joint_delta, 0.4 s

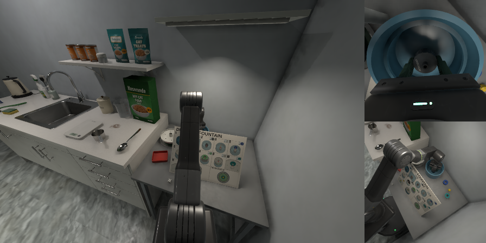R joints 2 63 56 0 62 153, 712 -86 43, 0 0 -100, 43 -91 0, 56. Torso joints 460. Base. Camera -79 4 720, 82 4 -57, 5 -100 0

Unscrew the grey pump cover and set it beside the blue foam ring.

R500500498500503001490 B500500500
